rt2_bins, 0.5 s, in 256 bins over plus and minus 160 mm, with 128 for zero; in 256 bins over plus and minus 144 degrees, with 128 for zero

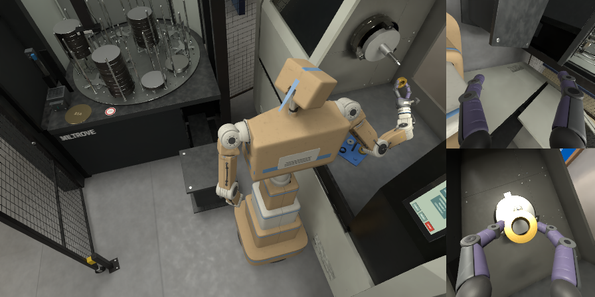R 210 -753 1299, 87 -27 40, -10 -91 -40, 50, tips 0 -33 145, 0 33 146. L 146 266 776, 79 -12 -60, 59 40 70, 126, tips 0 75 146, 0 -74 147. Base. Camera -732 432 2433, 57 -9 -82, -24 -97 -6

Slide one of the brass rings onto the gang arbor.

0 177 109 161 127 120 129 184 128 128 128 128 128 128 128 128 128 128 128 128 0 128 128 128 128 128 128 128 128 128
